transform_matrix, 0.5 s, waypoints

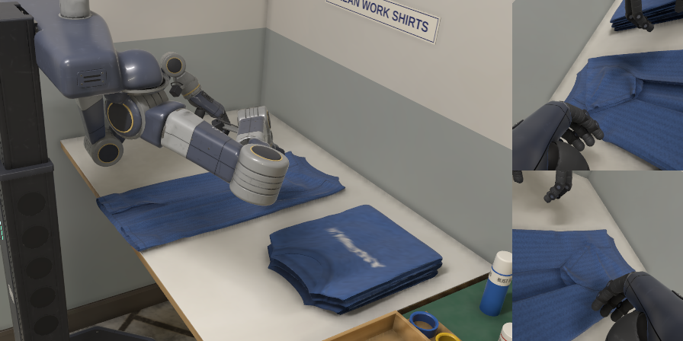R 437 -144 917, -1 0 -100, 80 60 -1, 43, tips 15 18 124, 21 76 125, 4 76 125, -13 77 122, -28 78 110. L 437 126 918, 0 0 -100, -81 59 0, 43, tips 15 -18 124, 21 -76 126, 4 -76 125, -13 -77 122, -27 -79 109. Base. Camera -352 -1295 1692, 49 73 -47, 85 -53 7
right matrix: -0.601 0.799 -0.007 0.437 0.799 0.601 -0.003 -0.144 0.002 -0.007 -1.000 0.917; gripper: 0.043; thumb: 0.015 0.018 0.124; index: 0.021 0.076 0.125; middle: 0.004 0.076 0.125; ring: -0.013 0.077 0.122; little: -0.028 0.078 0.110
left matrix: -0.590 -0.807 -0.004 0.437 -0.807 0.590 0.000 0.126 0.002 0.003 -1.000 0.918; gripper: 0.043; thumb: 0.015 -0.018 0.124; index: 0.021 -0.076 0.126; middle: 0.004 -0.076 0.125; ring: -0.013 -0.077 0.122; little: -0.027 -0.079 0.109
base: 0.000 0.000 0.000

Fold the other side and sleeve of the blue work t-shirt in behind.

right matrix: -0.275 0.962 0.003 0.633 0.962 0.275 0.000 -0.131 -0.001 0.003 -1.000 0.907; thumb: 0.015 0.017 0.124
left matrix: -0.266 -0.964 0.001 0.632 -0.964 0.266 0.005 0.122 -0.005 0.001 -1.000 0.908; gripper: 0.044; middle: 0.004 -0.077 0.125
